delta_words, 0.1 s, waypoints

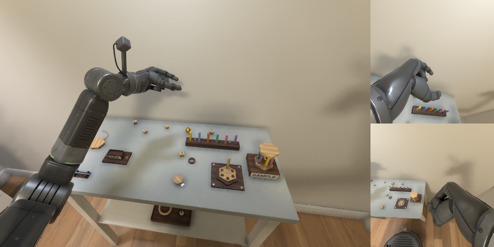R 397 126 181, -54 84 9, 39 15 91, 0, tips 21 44 80, 17 46 124, 6 44 74, -9 33 67, -22 38 60. L -36 249 506, 91 39 14, 16 -2 -99, 34, tips 15 -13 125, 15 -79 125, 6 -43 74, -10 -40 66, -21 -39 60. Base. Head 8 31. Camera 526, -1 64 77, 100 2 0

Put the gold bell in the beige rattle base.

R left 17 down 37 away 43 tipnear 3 ccw 18t500500500i500500500m500500501r499500500l500500500 L right 6 down 37 away 19 tipnear 2 ccw 3 tipleft 7 close 1t500499500i500499500m500500499r500500499l500500500 B500500500 E497497
